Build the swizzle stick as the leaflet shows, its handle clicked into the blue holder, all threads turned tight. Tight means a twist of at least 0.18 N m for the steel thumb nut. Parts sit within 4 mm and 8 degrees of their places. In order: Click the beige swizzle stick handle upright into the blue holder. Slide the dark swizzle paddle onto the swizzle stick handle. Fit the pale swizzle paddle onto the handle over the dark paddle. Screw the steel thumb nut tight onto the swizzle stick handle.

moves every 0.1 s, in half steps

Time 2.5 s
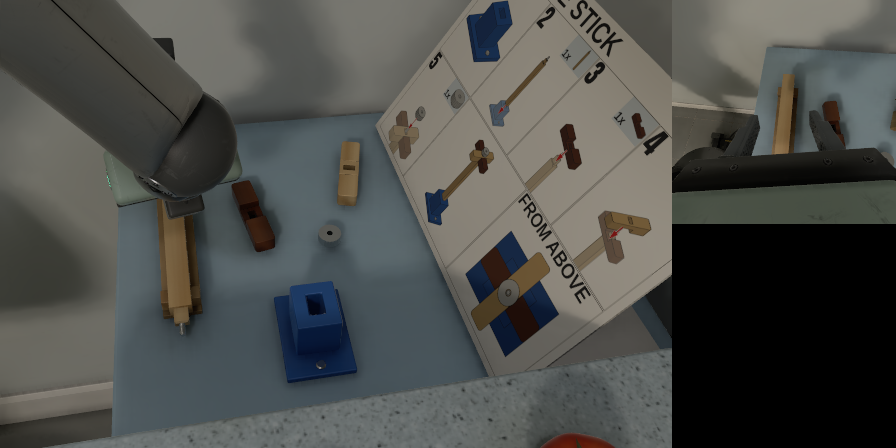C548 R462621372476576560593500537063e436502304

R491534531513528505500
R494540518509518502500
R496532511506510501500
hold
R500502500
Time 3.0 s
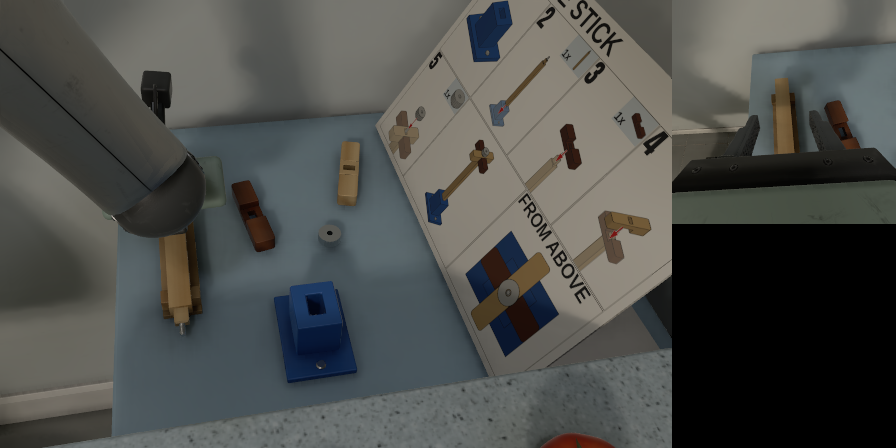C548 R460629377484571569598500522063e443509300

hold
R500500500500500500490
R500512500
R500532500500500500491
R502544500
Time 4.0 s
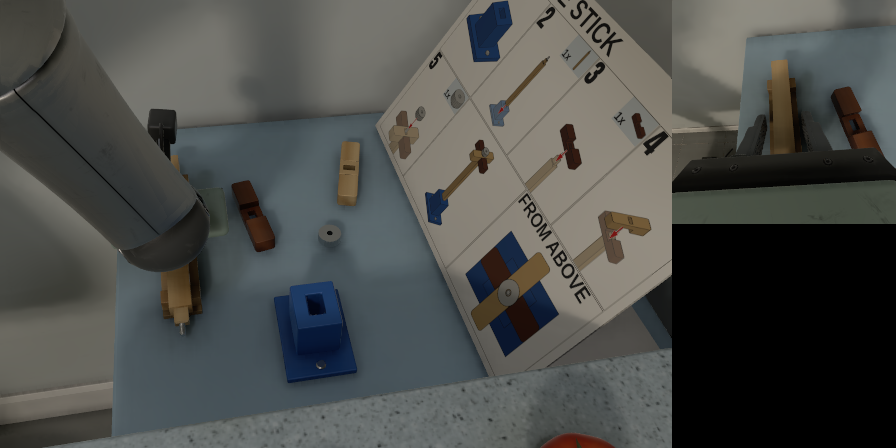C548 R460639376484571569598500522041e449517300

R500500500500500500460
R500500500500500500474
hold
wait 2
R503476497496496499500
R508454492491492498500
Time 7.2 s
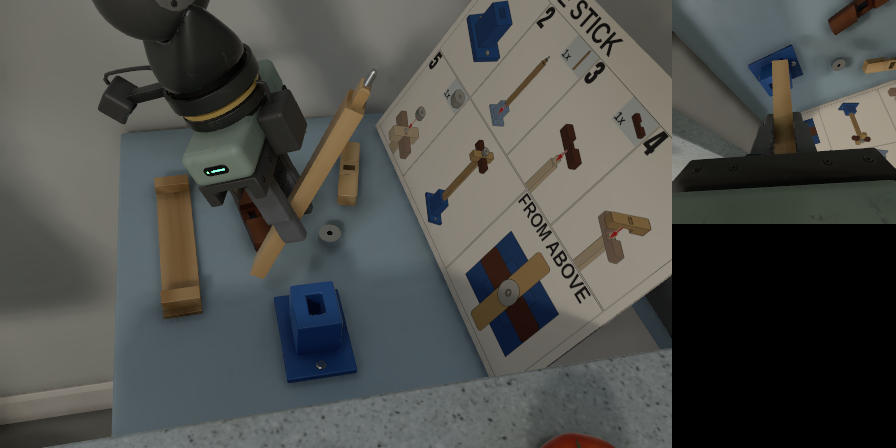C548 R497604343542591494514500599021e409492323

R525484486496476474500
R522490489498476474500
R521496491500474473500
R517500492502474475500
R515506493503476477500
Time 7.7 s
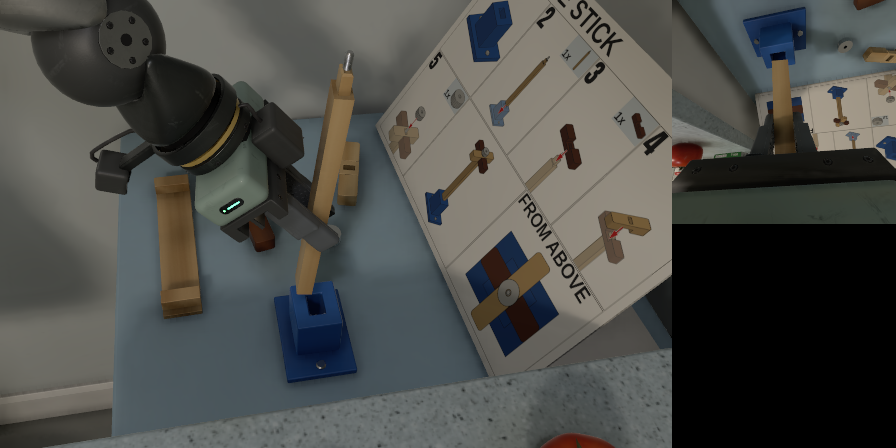C548 R504602340564576508487500599021e404492326

R509518496502484481500
R504528501501490487500
R502520500
hold
hold
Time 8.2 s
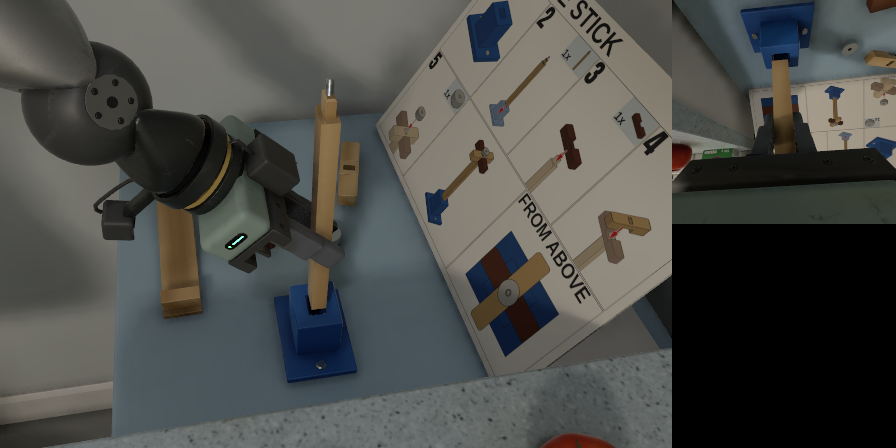C548 R505607340570571513480501598021e404497333

R500500500500500500500
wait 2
R500504502502498500500
R498508502
R498510502
R500510502
R500510500
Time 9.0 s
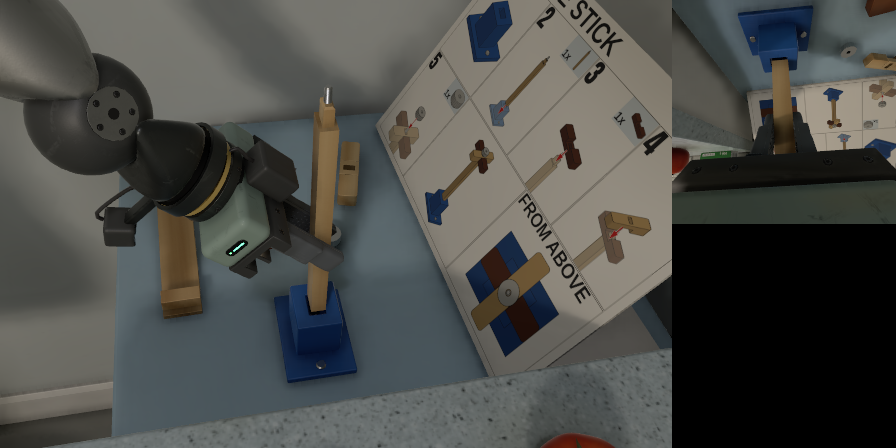C548 R505609340570570514480500598021e406498334

R500508500
R500506500
R500502500
hold
hold
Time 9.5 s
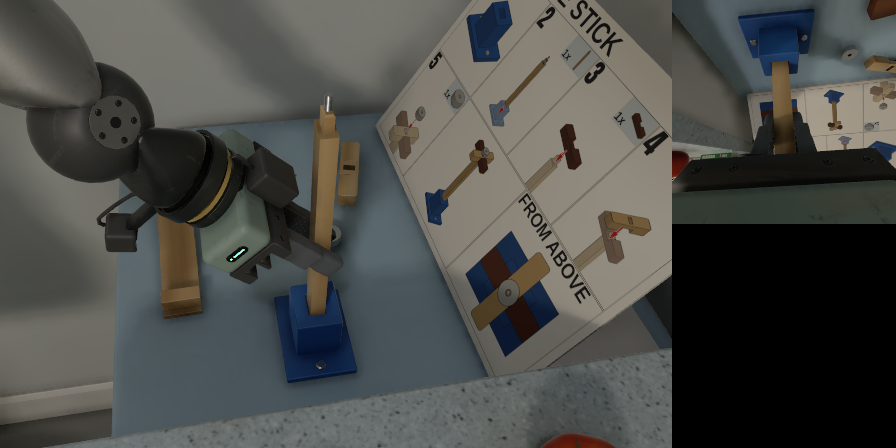C548 R504610340570570514480500598021e406499334

R500508500
R500518500
R500528500
R500534500
R500536500
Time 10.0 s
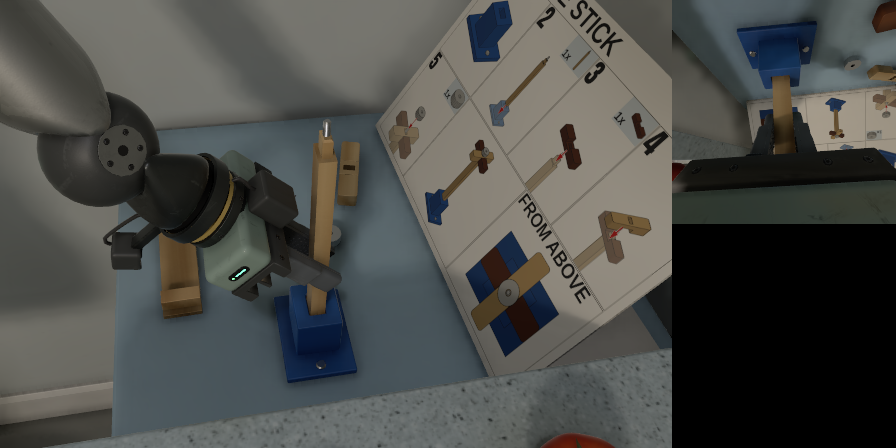C548 R504617340570570514480500598021e408503338

R500532500
R500526500
R500522500
R500520500
R500524500
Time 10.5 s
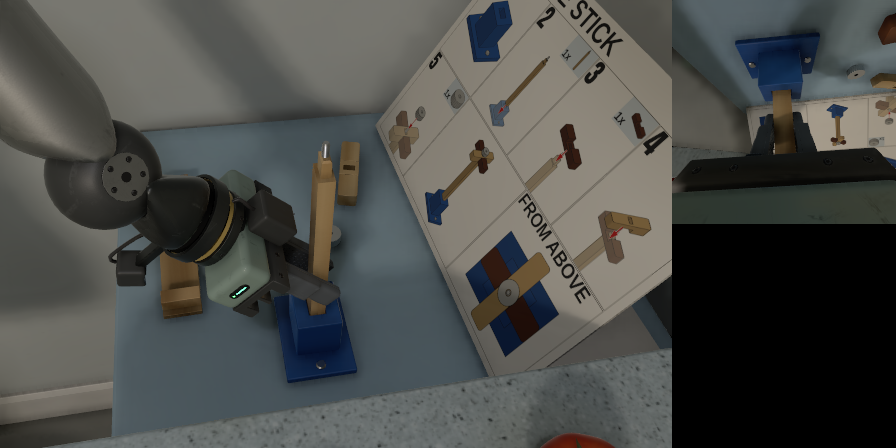C548 R505621340570569515480500598022e410508342

R500524500
hold
hold
hold
R500512500
R500506500
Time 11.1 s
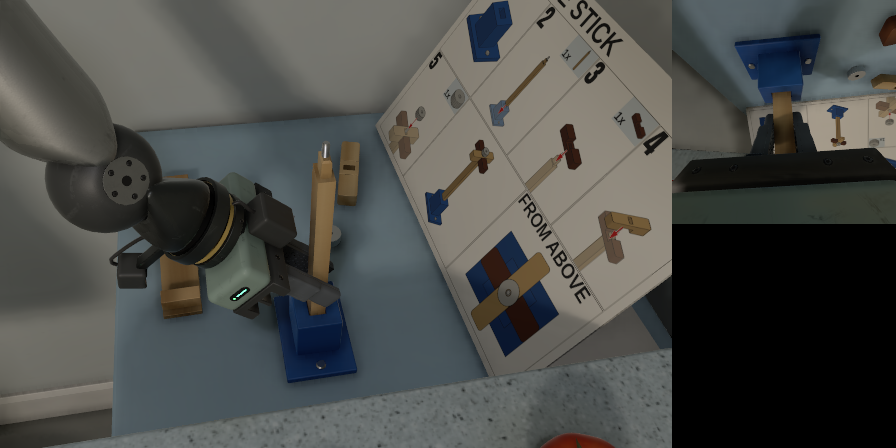C548 R505622340571569515480500598021e410508342

R500500500
R500496500
hold
hold
R500500500500500500500
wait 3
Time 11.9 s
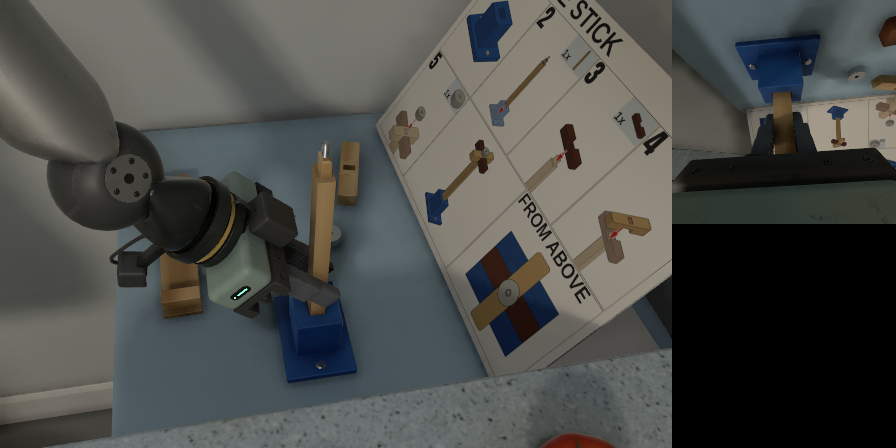C548 R505622340570570514480500598021e410508341

hold
hold
hold
hold
R500500500500500500525
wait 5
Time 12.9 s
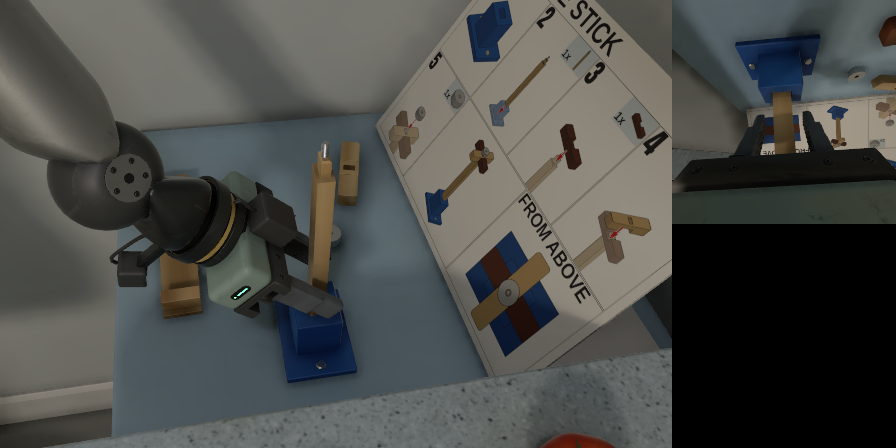C548 R505621340570570514480500598046e410508341

R474490496500500502500
R447482492499500504528
R434484497497496513500
R436496507495494524537
R453506527493494530500
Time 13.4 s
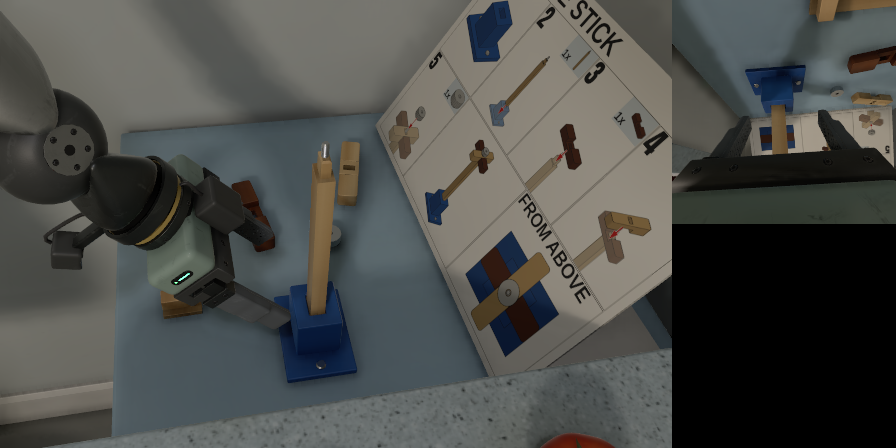C548 R492619339562577515478500597085e405498334

R471516552491492533506
R486522565491492533500
R491522568491492533506
R491520570491492533500
R491520570491492531505
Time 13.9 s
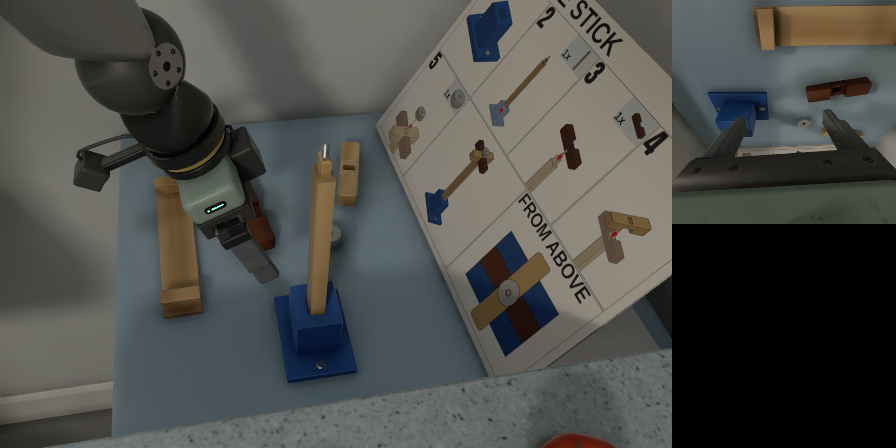C548 R486625358532594509470501595102e420497320

R489520570491492531500
R488522571491492533506
R489522568491492533500
R490522564491492531500
R492530547493494522500
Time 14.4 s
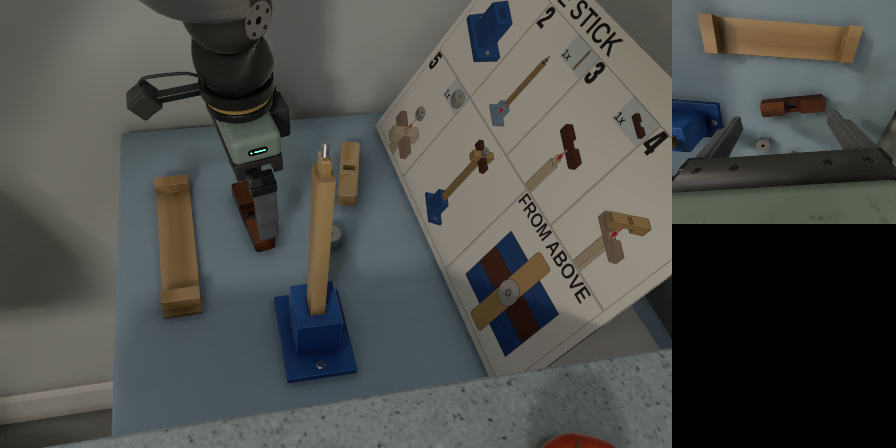C548 R483631376504600501463500593108e436512322

R496536526496496511500
R496524511499498504500
hold
hold
R500516500
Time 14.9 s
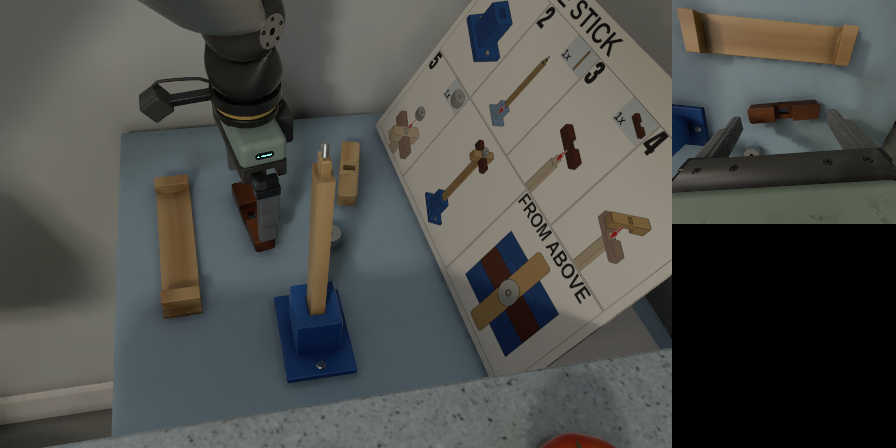C548 R483635379500600500462500592108e439518324

R500532500
R500538500
R500532500
R500520500
hold
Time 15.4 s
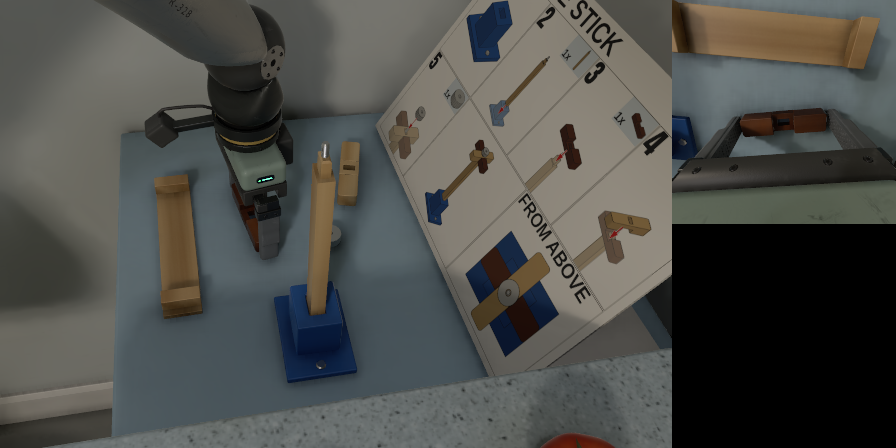C548 R483643379500600500462500592108e440523327

hold
R500498500500500500460
R500500500500500500460
R500500500500500500460
R500500500500500500490
R500500500500500500490
R500500500500500500490
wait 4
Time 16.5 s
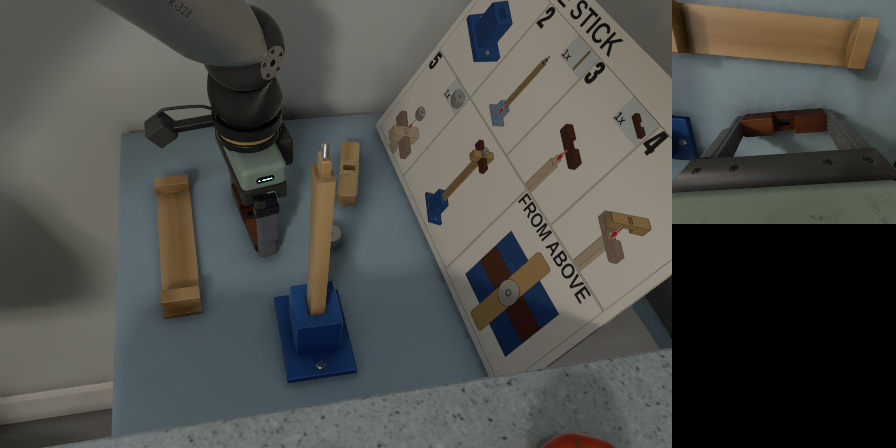C548 R483643379500600500462500592099e440523327

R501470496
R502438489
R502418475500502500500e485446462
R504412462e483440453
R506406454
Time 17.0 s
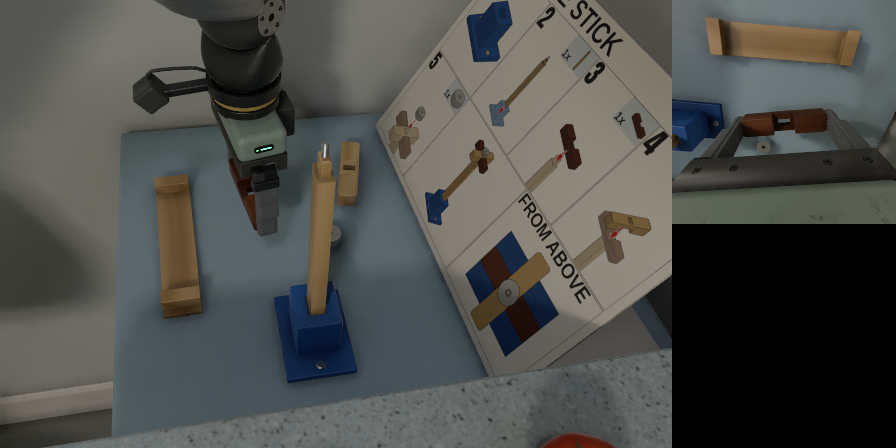C548 R483626373501600500463500593099e437512319

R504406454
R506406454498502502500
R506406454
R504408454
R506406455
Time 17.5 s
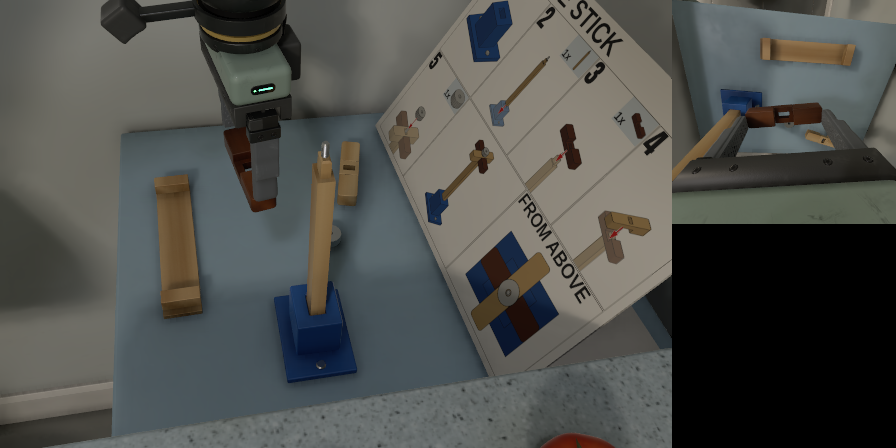C548 R485600360500600500463500593089e428496306

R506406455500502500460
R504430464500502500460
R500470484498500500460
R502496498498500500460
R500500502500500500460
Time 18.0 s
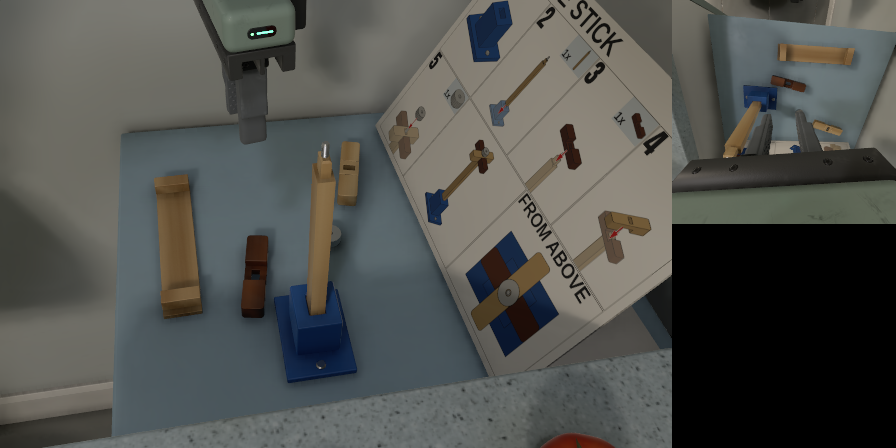C548 R486586353500600500464500593015e422490300

R500500500500500500485
R500506500500496500507
R499518504500486500500
R499528506500478500506
R500540508500470500500
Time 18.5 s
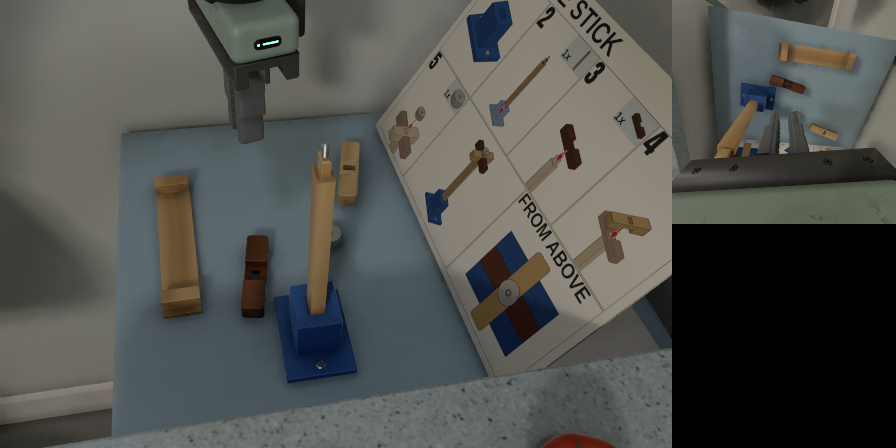C548 R485589354500600500455500590010e424491300

R500544508500466500505
R500546510500466500500
R500546510500464500505
R498544509500464500500
R500544508500464500506
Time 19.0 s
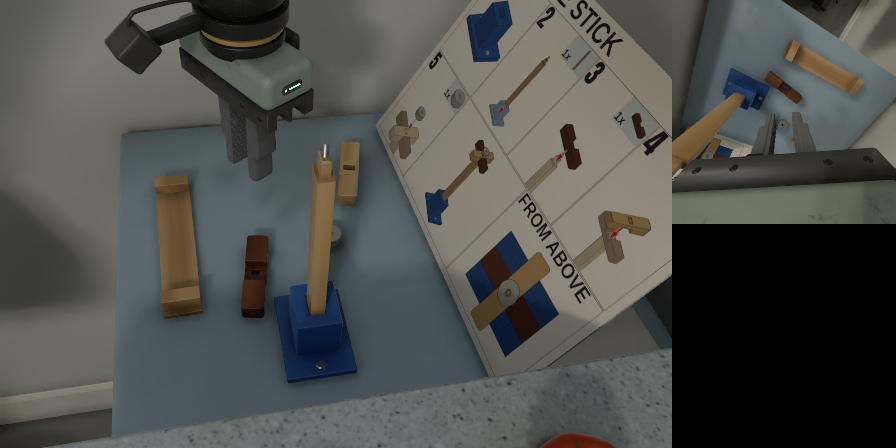C548 R485600357500600500430500572020e430496302

R500544510500466500500
R501546512500466500505
R498546511500464500500
R498544511502464500506
R498544509500466500500
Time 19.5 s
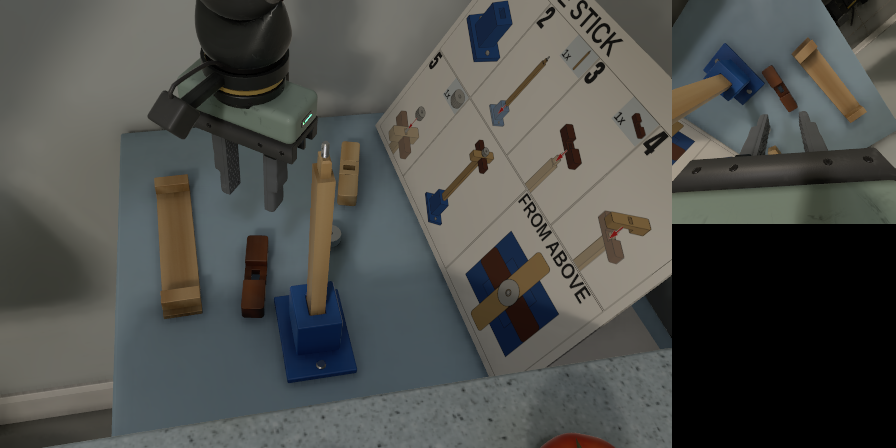C548 R485614360500600500409500541037e437503304

R500546508500466500506
R500546510500464500500
R500544510500464500505
R498544511500466500500
R500546508500470500500
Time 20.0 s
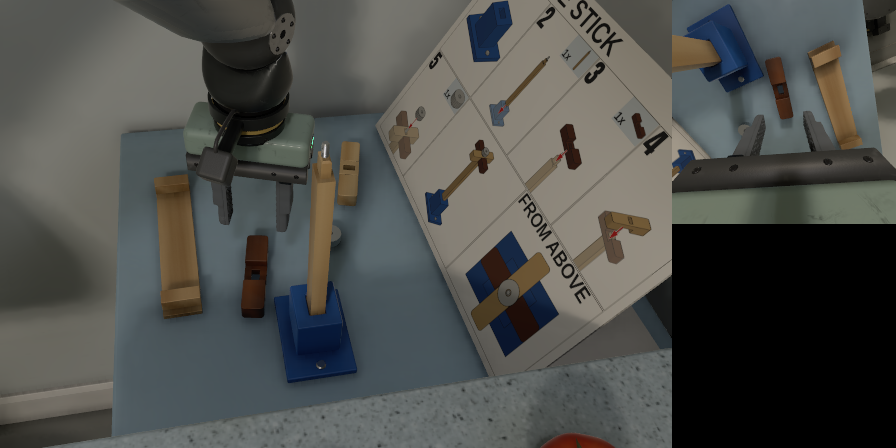C548 R485627362499600500400499508048e443511306

R499548506502478500500
R498540502502488500500
R500520500
R500504500500500498503
R500500500
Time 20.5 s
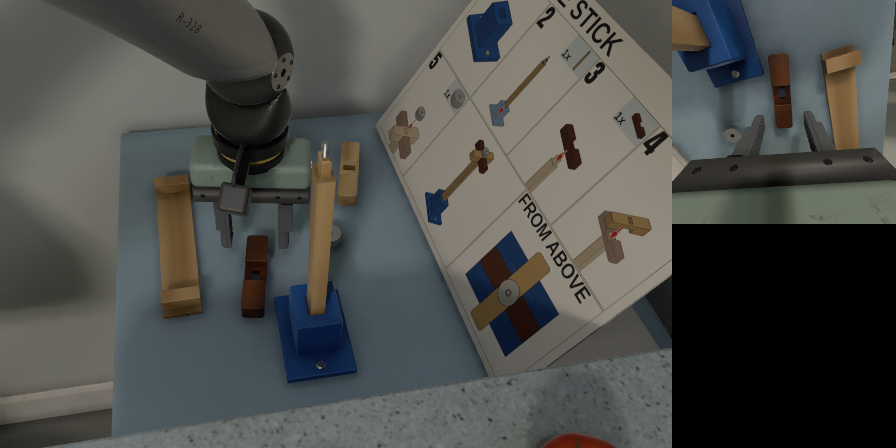C548 R485635363500600500400500497051e446516307

R500500500500500500500
hold
hold
hold
R500516500500500500495
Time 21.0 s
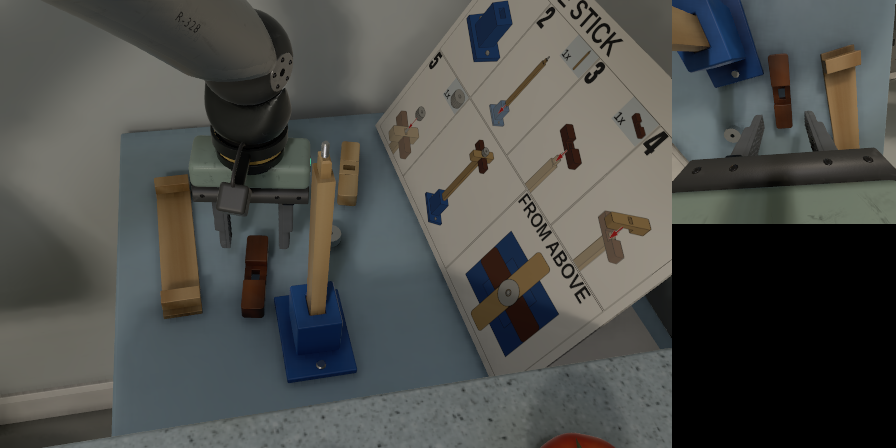C548 R485635363500600500400500497051e446516307

R500532500500500500491
R500538500
R500532500
R500520500
hold
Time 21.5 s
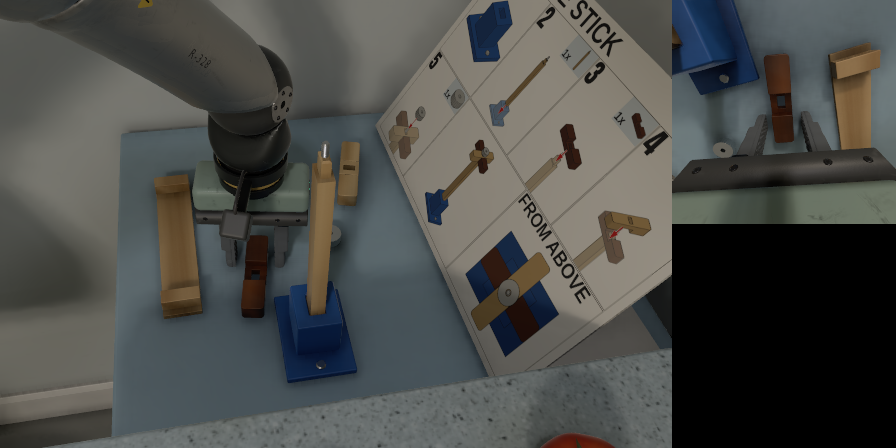C548 R485643363500600500400500497042e448521310

hold
R500498500500502500460
R500500500500502500460
R500500500500500500475
hold
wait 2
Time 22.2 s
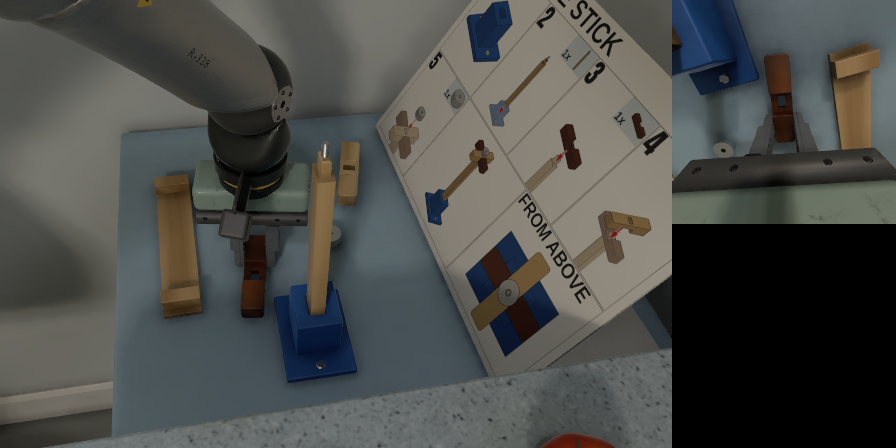C548 R485643363500600500400500498023e448521310

R502470498
R503438493500498500500
R503414485500496500500
R505406478498494500500
R506400474498494500500e475448454
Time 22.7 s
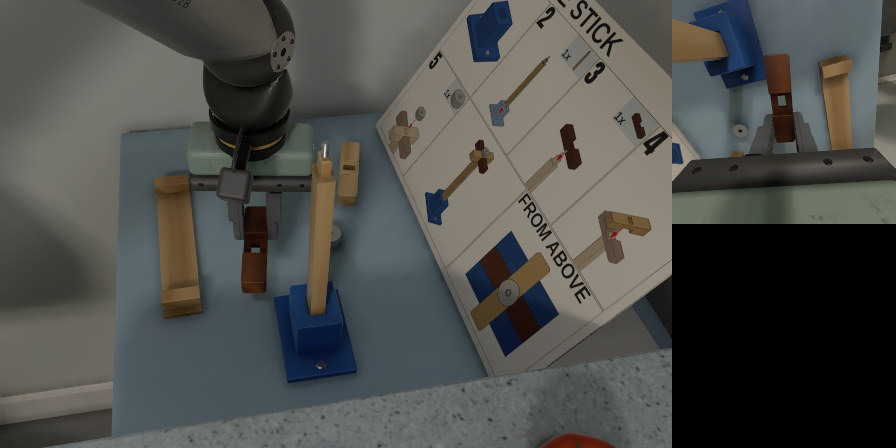C548 R486626360500600500400500495023e443510303

R506398474498492500500e473452455
R508400472498492500500e469454462
R506400474498494500500
R507400476500494500500
R506400474500494502500
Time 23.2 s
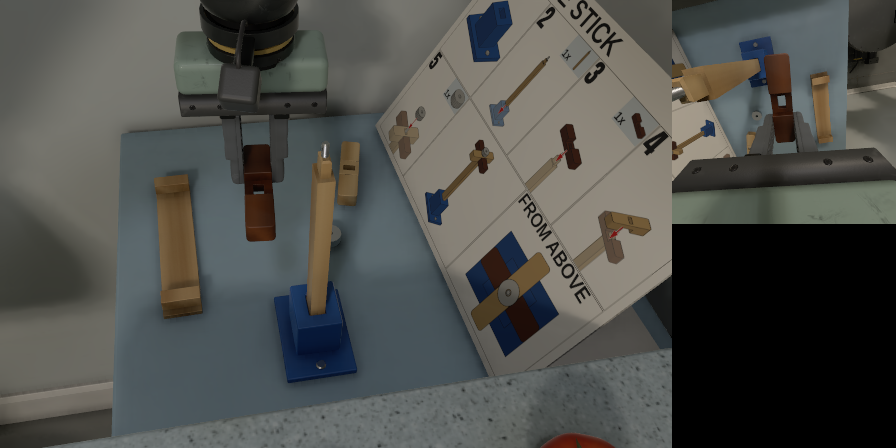C548 R487600353501600499401501489023e434497293

R508400473498494502500
R513404475498492500500
R534420480498492500500
R558442483498494500500
R555484489
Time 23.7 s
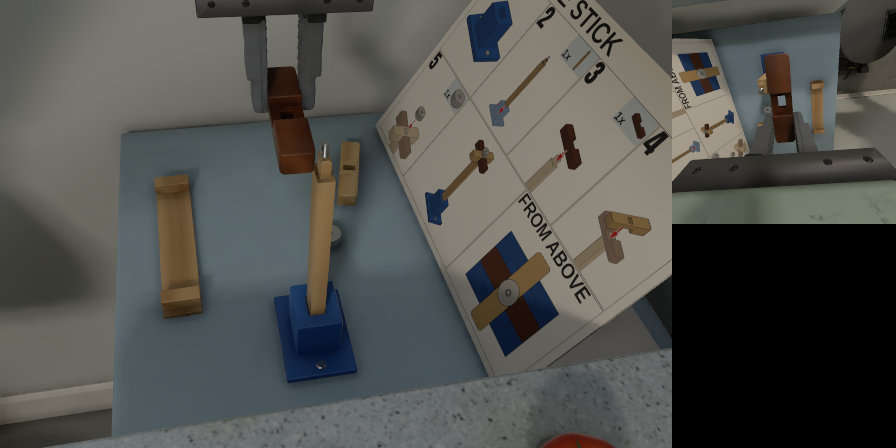C548 R493575347500600498402500482023e431493288

R538514495500498498500
R520518499
R506508501
R500502500500500500500
hold
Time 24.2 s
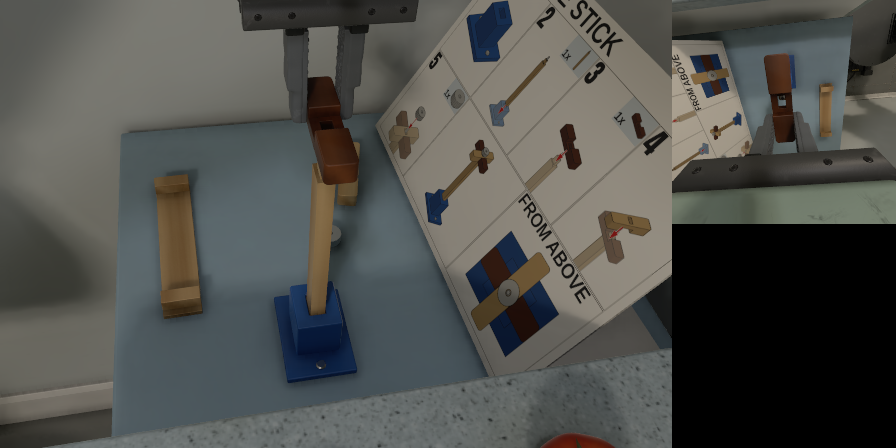C548 R501576346501600498402500481023e434496289

hold
R500504500
R500508500
R500512500
R500512500
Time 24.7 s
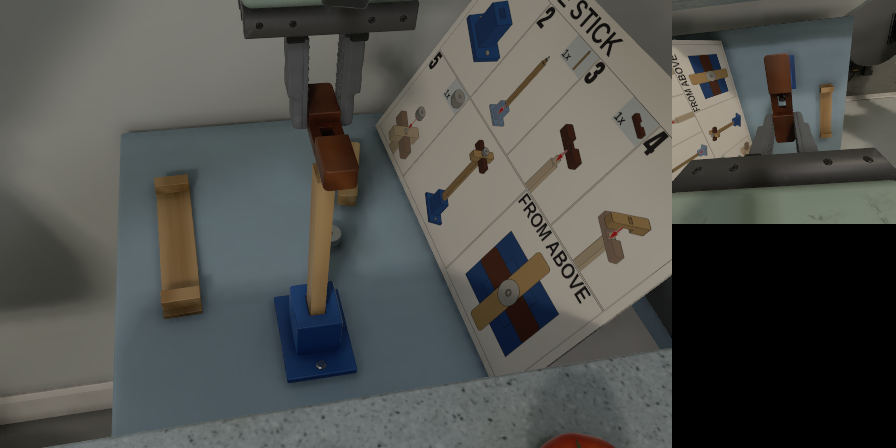C548 R501578346500600498402500481023e435497289

R500512500
R500510500
R500510500
R500512500
R500512500
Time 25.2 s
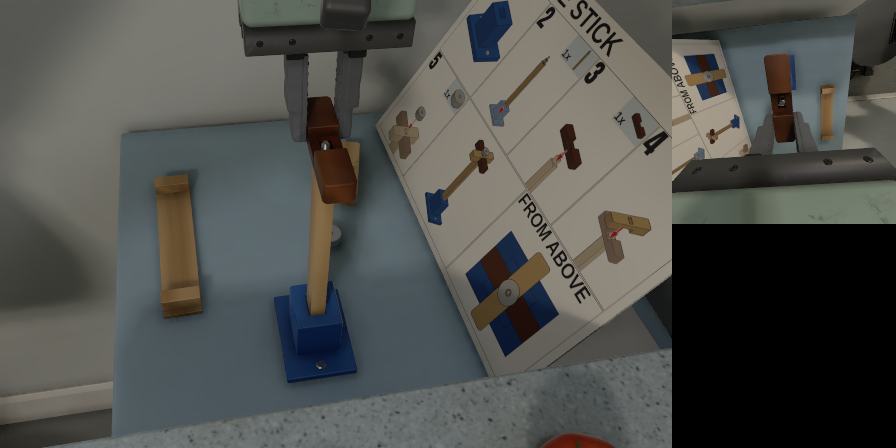C548 R501581346500600498402500481023e435498289

R500510500
R500512500
R500512500
R500512500
R500510500
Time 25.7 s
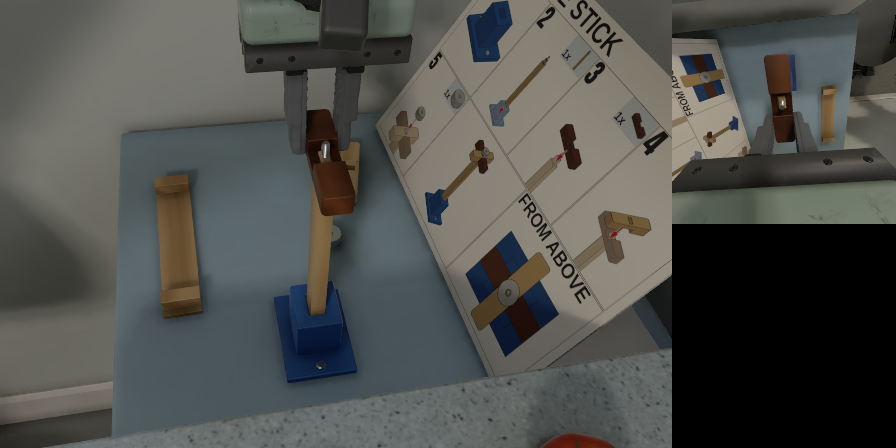C548 R500584346500600498402500481023e436498289

R500506500
R500502500
hold
hold
R500502500500500500517
hold
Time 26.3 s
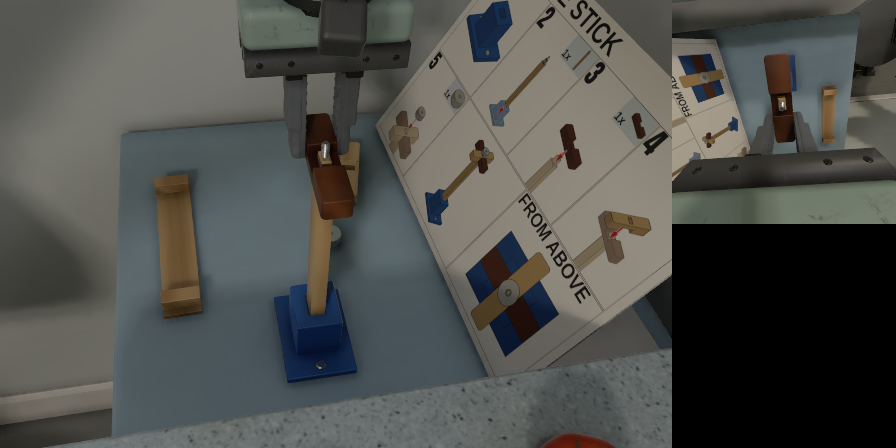C548 R500585346500600498402500481037e436498290

hold
hold
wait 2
R498472511500502500500
R498448525500504500504
R495462557500508500500
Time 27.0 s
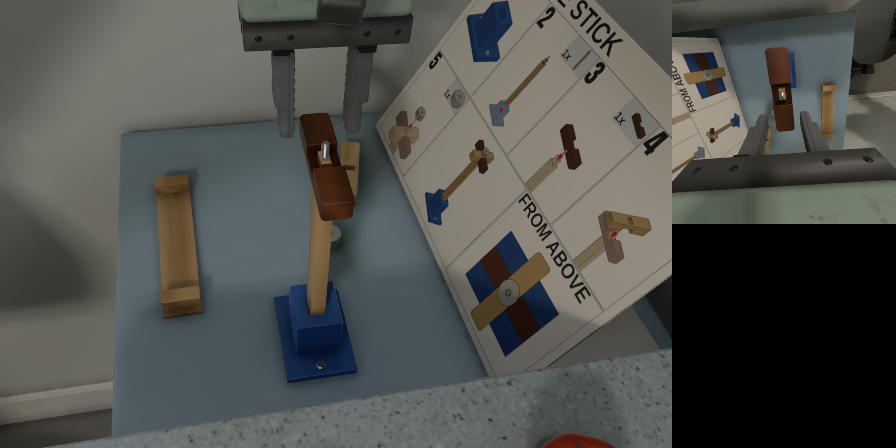C548 R500579348501600498402500483043e435498291

R495496583502514502500
R503540583502512502500
R510572570500510500500
R514590560500508500500
R515592558502508500503
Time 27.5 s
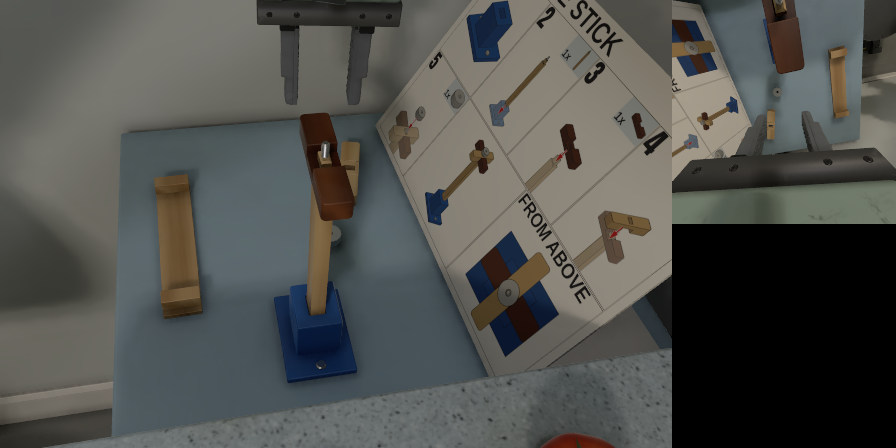C548 R501591369499600498400499493044e442510305

R517590556502508498500
R519592555502508498500
R521592555502508500500
R524592552502508500503
R526592551502508500500
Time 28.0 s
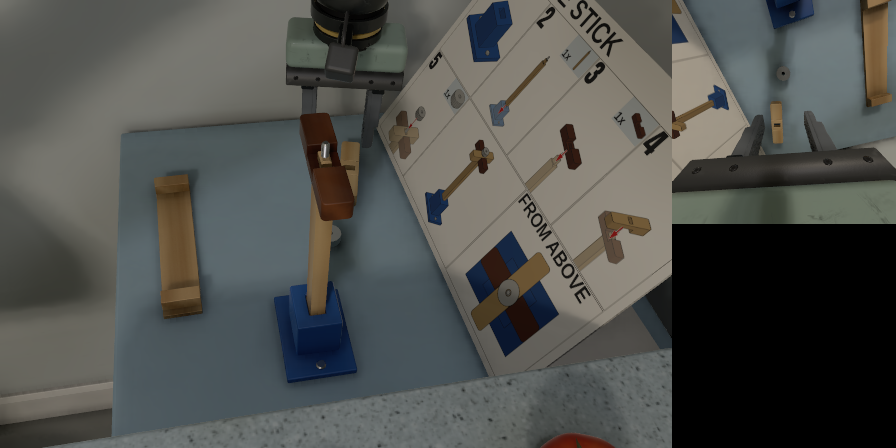C548 R507617384499600500400499501050e449532320

R525590548502508500500
R520578534500508498500
R510560518
R506532507
R502510502502500500500
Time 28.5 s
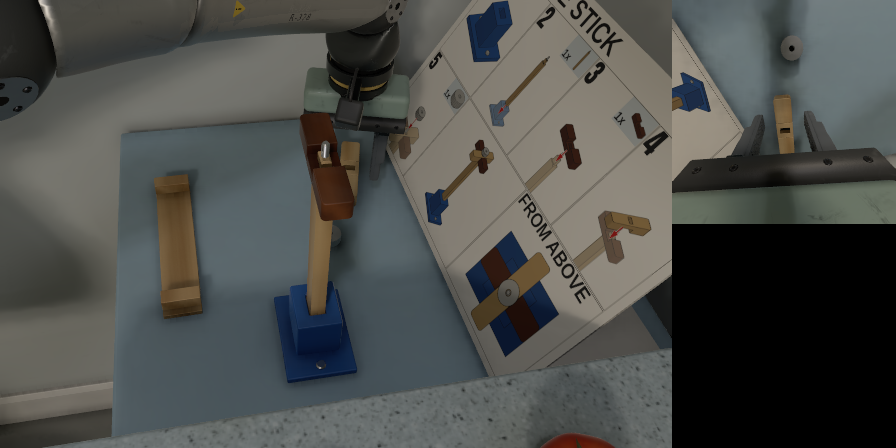C548 R511635392500600499400500506050e450553330

hold
hold
R500516500500500500496
R500532500500500500492
R498538500
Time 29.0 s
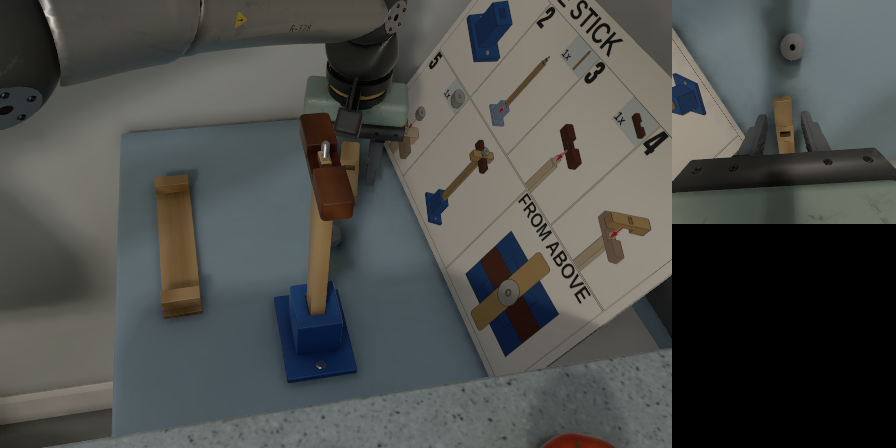C548 R511638392500600500400500506042e450554330

R498532498
R498518500
hold
R500500500
R500500500500500500460
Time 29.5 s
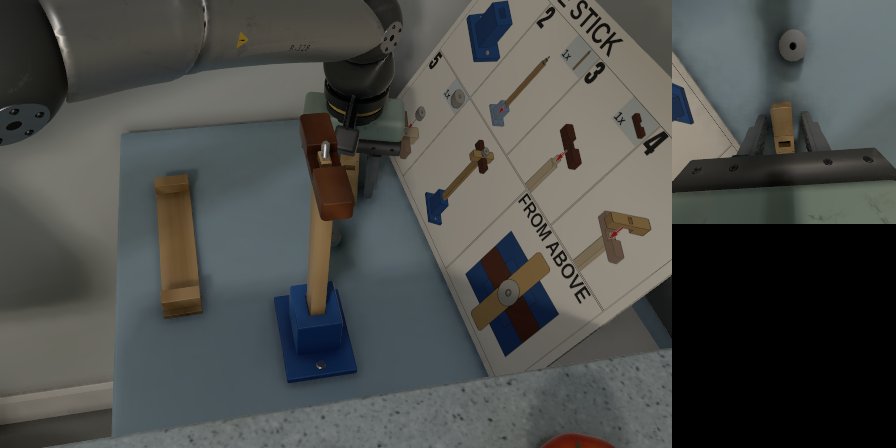C548 R511643392500600500400500506042e450557330

R500500500500500500460
R500500500500500500460
R500500500
hold
hold
R497470495500504500500
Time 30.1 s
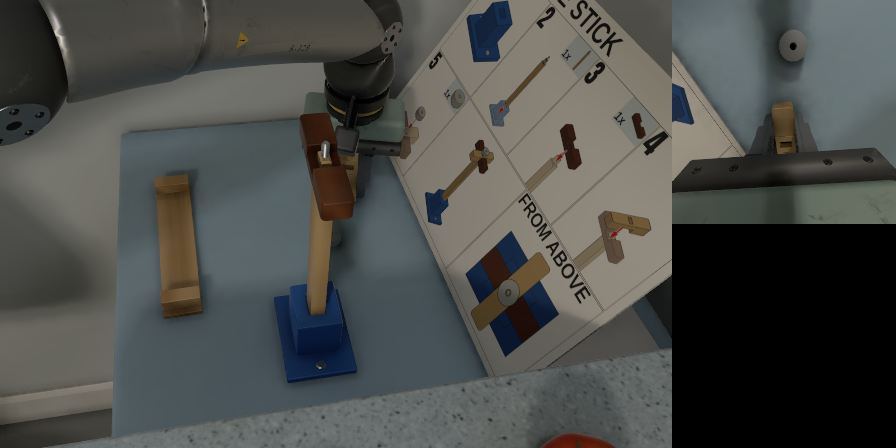C548 R511643392500600500400500506023e450557330

R493438489500510500500e503440477
R488414476500520500500e504416462
R483410463500530500500e496398456
R479404455500536500500
R478406456500536502500
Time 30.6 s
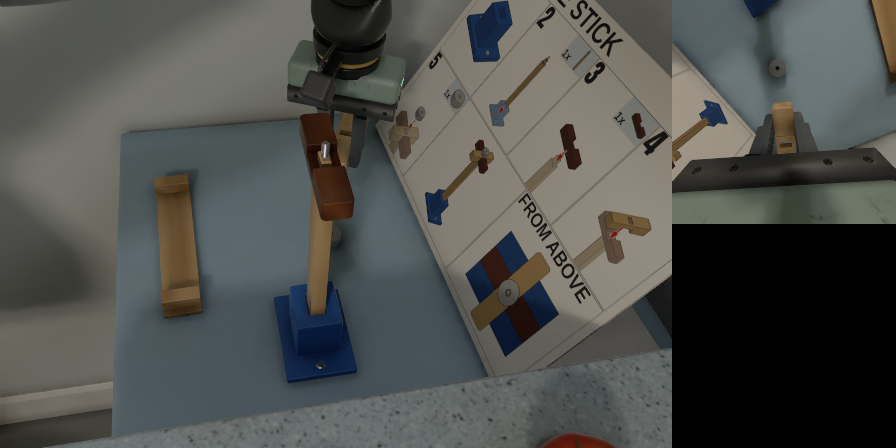C548 R507621384501600500404501528023e449533321

R478406456498536502500
R478406456498538502500
R478406458500538502500
R480408457500536500500
R479410455498536500500
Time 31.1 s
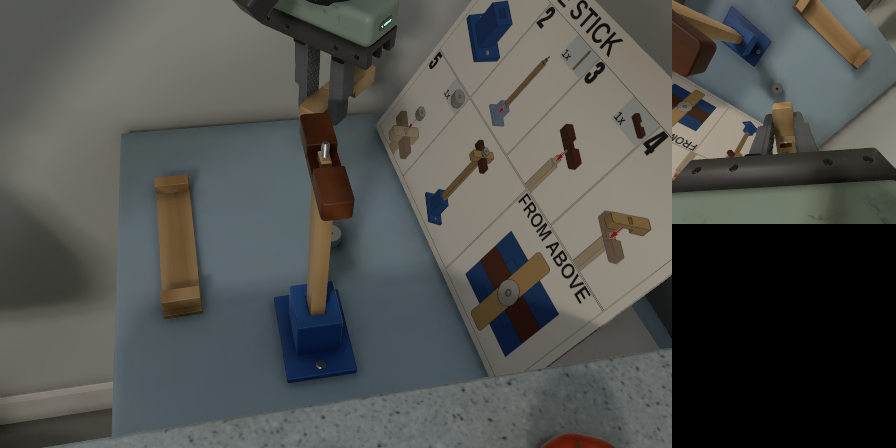C548 R501595372501600500420500559023e440510310

R479416454498536502500
R484428450500536502500
R486438448500536500500
R487450445500536500500
R490460441500536500500
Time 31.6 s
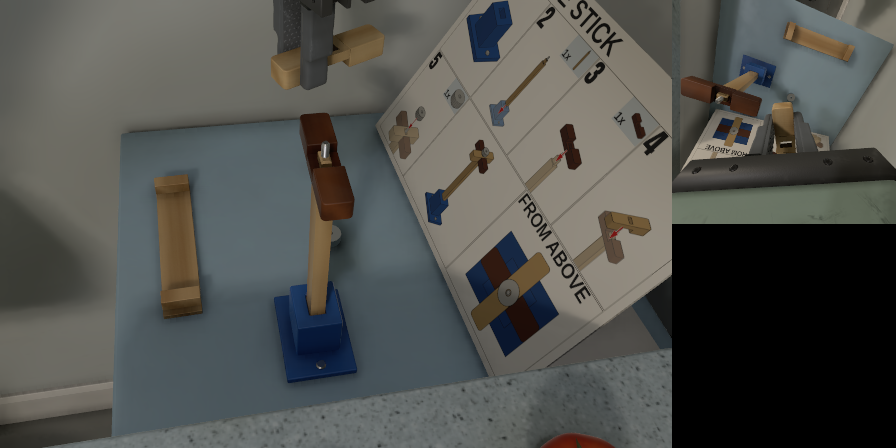C548 R497577360500600500442500582023e429495301

R494472438500536502500
R495484435498536502500
R499500433498534500500
R500512438500532500500
R501528459500520500500
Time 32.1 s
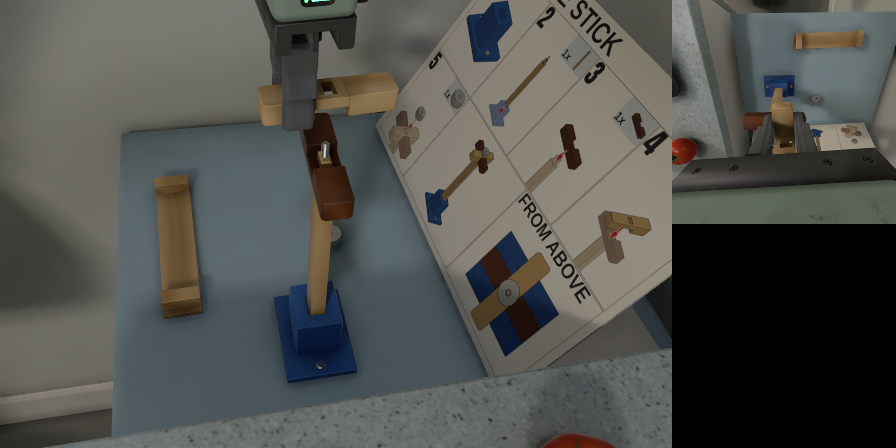C548 R495573340500600500476500597023e423488294

R500538482500510500500
R499526494
R500508498
hold
hold
R500502502
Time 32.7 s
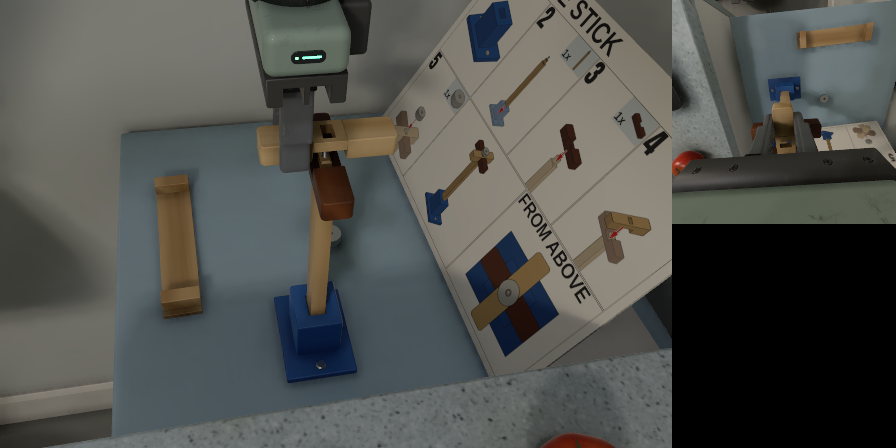C548 R495579338500600500480500598023e423489293

R500506502498500500500
R500510502
R500512500
R500512500
R500514498
